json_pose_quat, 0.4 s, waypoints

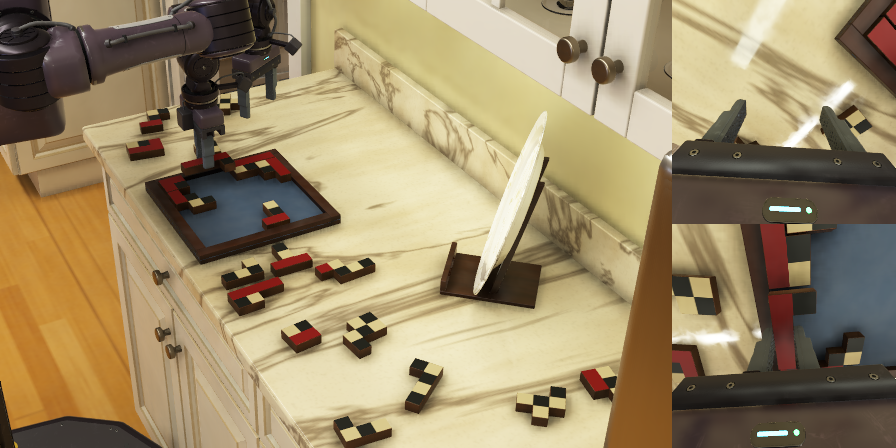R 401 68 61, 0 0 -100, 11 -99 0, 22. L 560 218 79, 0 0 -100, -79 -62 0, 86. Base. Camera -31 -1681 1096, 31 77 -55, 93 -37 0
{"right": {"position": [0.401, 0.068, 0.061], "rotation": [0.000, -0.998, -0.055, 0.001], "gripper": 0.022}, "left": {"position": [0.560, 0.218, 0.079], "rotation": [0.000, 0.899, -0.438, -0.001], "gripper": 0.086}, "base": [0.000, 0.000, 0.000]}

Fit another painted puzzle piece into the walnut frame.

{"right": {"position": [0.401, 0.068, 0.057], "rotation": [0.000, -0.999, -0.051, 0.001], "gripper": 0.012}, "left": {"position": [0.559, 0.219, 0.079]}}
